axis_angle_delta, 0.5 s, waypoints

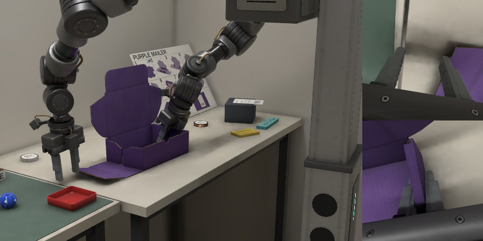R 461 -143 27, 48 -10 -87, -19 -98 0, 9. L 548 254 28, -2 -9 -100, -19 -98 9, 50. Base. Camera -332 1409 540, 41 -88 -25, -91 -42 0

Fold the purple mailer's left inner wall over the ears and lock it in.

right position: 0.2 0.1 -0.7; rotation: -0.21 -0.98 0.04 2.8; gripper: 0.5
left position: -0.9 -5.1 2.1; rotation: -0.98 0.20 -0.02 21.3; gripper: 5.3
base: 0.0 0.0 0.0
